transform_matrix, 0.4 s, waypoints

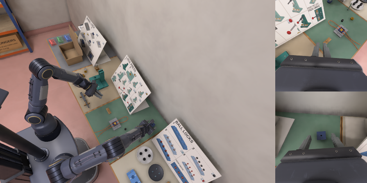R 734 -200 46, 72 13 -69, 19 -98 0, 70. L 487 184 137, 48 -52 -71, -74 -67 0, 12. Base. Camera 254 -442 1253, 39 39 -84, 82 -55 12
right matrix: 0.674 0.185 0.715 0.734 0.129 -0.983 0.133 -0.200 0.728 0.003 -0.686 0.046; gripper: 0.070
left matrix: 0.473 -0.740 0.478 0.487 -0.523 -0.672 -0.524 0.184 0.709 -0.002 -0.705 0.137; gripper: 0.012
base: 0.000 0.000 0.000

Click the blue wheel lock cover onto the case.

right matrix: 0.670 0.185 0.719 0.750 0.125 -0.983 0.137 -0.197 0.732 -0.002 -0.681 0.028; gripper: 0.057
